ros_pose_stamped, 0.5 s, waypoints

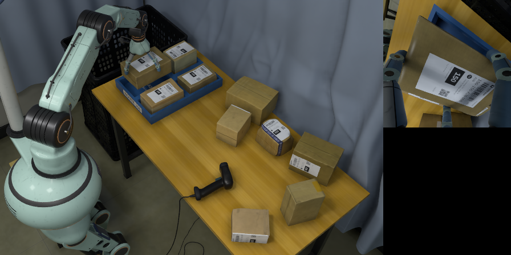R 532 354 161, 0 0 -100, 100 3 0, 142, tips 0 -83 145, 74 42 144, -74 42 145. Base. Camera -182 -999 1467, 39 53 -76, 80 -60 -1
pose: {position: {x: 0.5322, y: 0.3539, z: 0.1611}, orientation: {x: 0.695, y: 0.719, z: -0.001, w: 0.000}}
gripper: {position: 0.1421}
thumb: {thumb_x: 0.0000, thumb_y: -0.0835, thumb_z: 0.1448}
index: {index_x: 0.0743, index_y: 0.0420, index_z: 0.1439}
middle: {middle_x: -0.0737, middle_y: 0.0420, middle_z: 0.1446}
base: {forward: 0.0000, left: 0.0000, turn_left: 0.000}

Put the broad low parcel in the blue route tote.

pose: {position: {x: 0.5279, y: 0.3714, z: 0.1320}, orientation: {x: 0.704, y: 0.710, z: -0.001, w: 0.000}}
gripper: {position: 0.1383}
thumb: {thumb_x: 0.0000, thumb_y: -0.0731, thumb_z: 0.1478}
index: {index_x: 0.0558, index_y: 0.0342, index_z: 0.1500}
middle: {middle_x: -0.0545, middle_y: 0.0330, middle_z: 0.1515}
base: {forward: 0.0001, left: 0.0000, turn_left: 0.000}
